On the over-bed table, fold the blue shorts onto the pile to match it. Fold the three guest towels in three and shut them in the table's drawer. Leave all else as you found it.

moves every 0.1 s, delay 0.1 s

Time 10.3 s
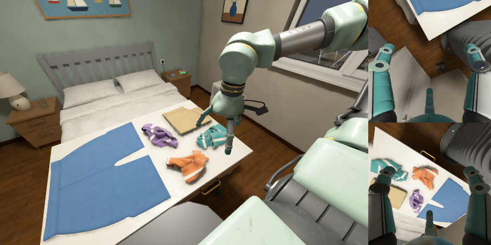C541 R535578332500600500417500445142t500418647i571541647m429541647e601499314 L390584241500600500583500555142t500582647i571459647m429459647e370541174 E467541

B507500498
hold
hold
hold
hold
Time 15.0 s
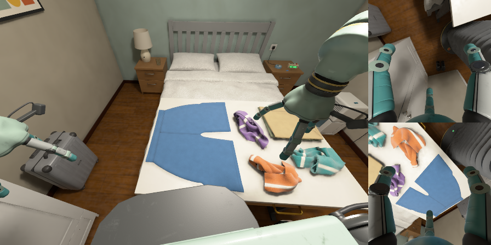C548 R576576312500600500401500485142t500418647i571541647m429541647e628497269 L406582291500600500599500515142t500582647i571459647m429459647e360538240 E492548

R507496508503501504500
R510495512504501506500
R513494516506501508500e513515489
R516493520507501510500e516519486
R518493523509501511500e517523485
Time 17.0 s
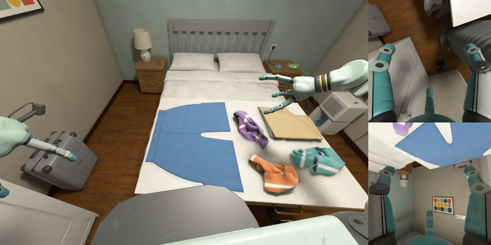C548 R593587374435561545426461446142t500418647i571541647m429541647e641562276 L406582291500600500599500515142t500582647i571459647m429459647e359538240 E492548

R448509560519485494500e459516563
R444506560519485490500e455505562
R443504559519486486500e451495562
R446503558519486480500e447486559
R451501556519488475500e445480555
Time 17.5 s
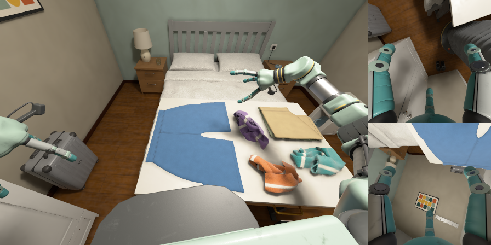C548 R570592401431557546439488422142t500418647i571541647m429541647e623567302 L406582290500600500599500515142t500582647i571459647m429459647e360538240 E492548

R458497554520489471500e444475549 L500499498
R469495552519492467500e444471542
R483494549519494465500e447469535
R498493545518498463500e452472528
R511492540517500463500
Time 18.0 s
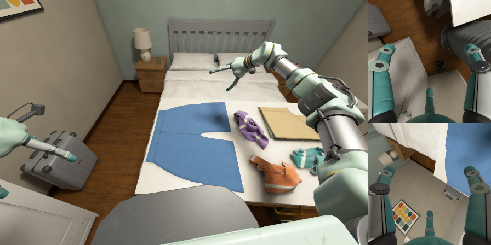C548 R555592425453569554458536417142t500418647i571541647m429541647e600557322 L406582290500600500599500515142t500582647i571459647m429459647e360538239 E492548

R519489535515502464500
R523486530514503467500
R523483524512503471500
R521483519511503476500
R517482514509502480500
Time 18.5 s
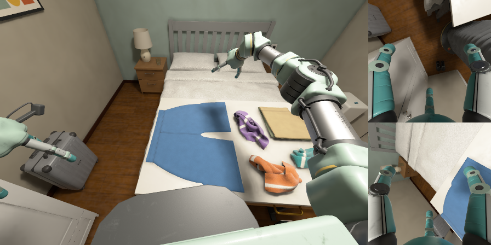C548 R564587440490570570483569429142t500418647i571541647m429541647e586548329 L406582290500600500599500515142t500582647i571459647m429459647e360538239 E492548

R513485510507502485500
R509487506505501489500
R505492503503501494500
hold
R502498498
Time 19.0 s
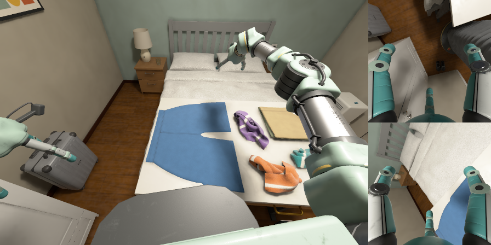C548 R569581445504564576496576436142t500418647i571541647m429541647e580545330 L406582290500600500599500515142t500582647i571459647m429459647e360538239 E492548

hold
R501499497500500500500
hold
Rt500505500i496498500m504498500 L502499501t500495500i495503500m504503500
Rt500512500i490494500m510494500 L505499508501498499500t500488500i489506500m511506500
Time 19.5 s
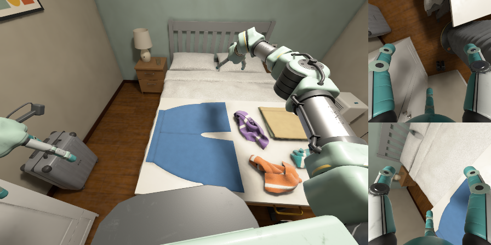C548 R569581445504564576496577436142t500418647i571541647m429541647e580545330 L406582290500600500599500515142t500582647i571459647m429459647e360538239 E492548

Ri490494500m510494500 L509498517503495497500t500488500i490506500m510506500
Rt500509499i491495499m509495499 L515498529505491496500t500490500i491505500m510505500
R501499497t500506500i491495500m509495500 L519498538506489494500t500494500i491506500m510505500
Rt500505500i490494500m510494500 L522498543507487494500t500495500i490506500m510506500
Rt500506500i490494500m510494500 L522499544507487493500t500495500i490505500m509506500
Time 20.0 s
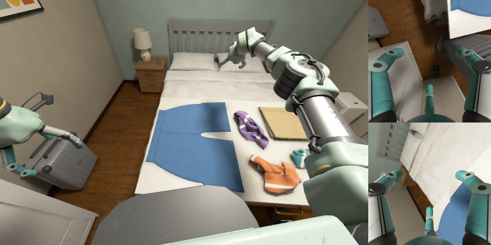C548 R569581445504564576496576436114t500433647i556532647m444532647e580545330 L411582301505600505597494525113t500566647i555468647m445468647e361537246 E492548

R501498496t500507500i490494500m510494500 L522499544508487494500t500494500i490505500m509506500
Rt500508500i490494500m510494500 L522499544508487493500t500493500i490506500m510506500
Rt500508500i490494500m510494500 L522498544508487494500t500492500i490506500m510505500
Rt500508500i490494500m510494500 L522498544508487493500t500491500i490506500m510506500
Rt500508500i490494500m510494500 L522498545508487494500t500491500i490506500m510506500
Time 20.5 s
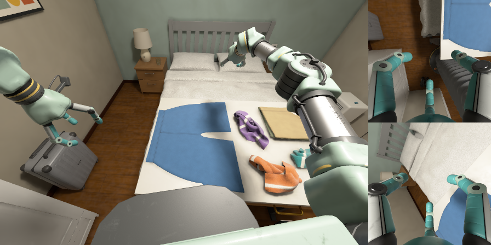C548 R569581445504564576496577436084t500445647i541523647m459523647e581545330 L421581322512598518589481543084t500556647i541477647m459476647e366539260 E492548

Rt500509500i495498500m505498500 L522499545508487493500t500491500i495503500m505503500
Rt500511500i496498500m504498500 L522499544508487494500t500490500i496502500m505502500
Rt500512500 L522499544508487493500t500488500
R501498496t500503499i493496498m507496498 L522498544508487494500t500496499i492505498m508505498
Rt500512497i481489494m519489494 L522498544508487493500t500487496i481511493m519511493
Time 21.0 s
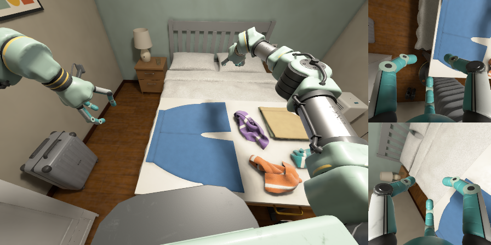C548 R569581445504564576496576436062t500460647i533519647m467519647e581544330 L430581342517593531576467556061t500540647i533481647m468481647e372541273 E492548

Rt500504499i495497499m505497499 L522498544508487494500t500495499i495503499m504503499
Rt500514497i489494496m511494496 L523499544508487493500t500499501i506497502m494497502
Rt500497502i511506503m489506503 L522499544508487494500
L522499544508487493500
R499498496 L522498544508487494500i503498500m497498500
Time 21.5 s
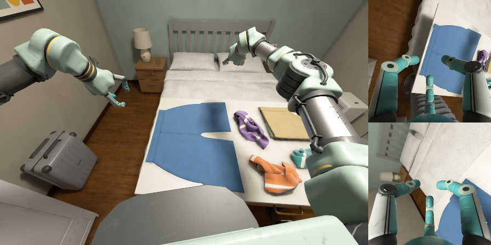C548 R569581445504564576496576436043t500468645i524514645m476514645e581544329 L440581363518588545560454565054t500536647i530483647m470483647e381545285 E492548

L522499544508487493500
R500498495 L522499544507487494500
L522499544508487494500
L523498544508487494500
L522499544508487493500
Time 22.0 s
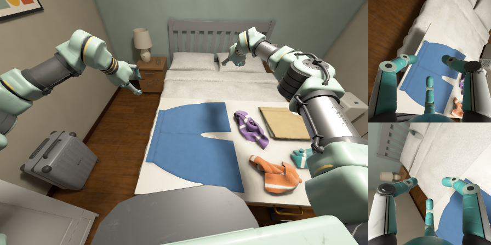C548 R569581444504564576496577436058t500463647i532518647m468518646e582544329 L449581383516580557542442570058t500537647i532482646m468482646e393549297 E492548

L522498544508487493500
L521499544508487494500
L522499543508487494500
L522499543508487494500
R500498496 L522499544508487493500e550500521
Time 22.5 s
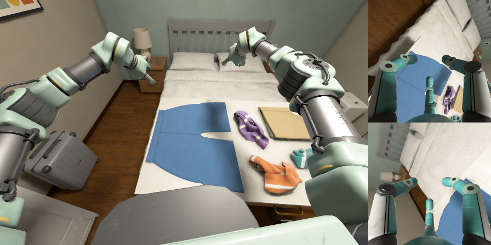C548 R569581444504564576496576436058t500463647i532518647m468518646e582544329 L458581404511572568522431569058t500537647i532482646m468482646e409553307 E492548

L521498542508487494500e553496520
L517498535507489495500e547491516
L513497525505492496500e539492511
L506498513503495498500e525497505
Le514500502
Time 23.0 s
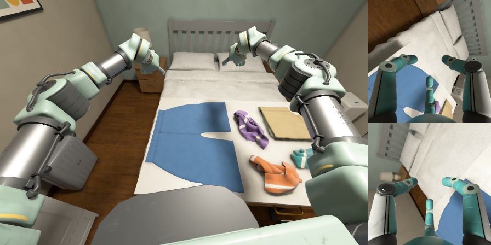C548 R569581444504564576496576436058t500463647i532518647m468518646e582544329 L466581420505565576505424565058t500537647i532482646m468482646e427551314 E492548

L499498499
hold
hold
hold
R499498496
R498497495 L498498497
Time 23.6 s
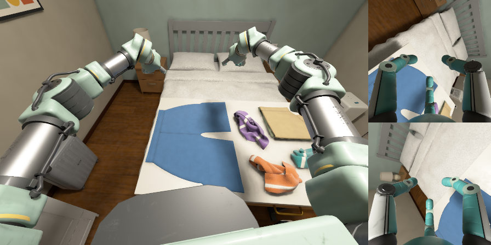C548 R569581444504564576496576436058t500463647i532518647m468518646e582544329 L467581422504565576504424564058t500537647i532482646m468482646e430550314 E492548

R498497493 L498497496
R498496493 L497496496
hold
hold
hold
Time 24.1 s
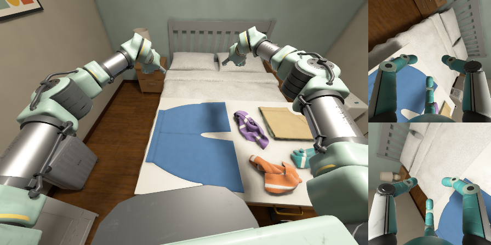C548 R569581443504564576496576436058t500463647i532518647m468518646e584544328 L466580421504565576504424564058t500537647i532482646m468482646e429550314 E492548

hold
R498501496 L500501497
R498505496e493508502 L499505497e504509501
R499511496e493514502 L499512497e504515501
R499517497e492522503 L499518497e504522502
R499522497e492527503 L499522498e505525501
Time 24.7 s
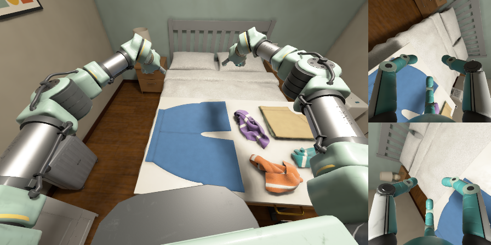C548 R569581443504564576496577436058t500463647i532518647m468518646e584542328 L466581421504565576504424564058t500537647i532482646m468482646e429549314 E492548

R498526497e492530503 L499526498e505529501
R499532496e493533502 L499532498e505533501
R499531496e493533502 L499532498e505533501
R499527497e493532502 L499527498e505530501
R499523497e492529503 L499525497e505528501
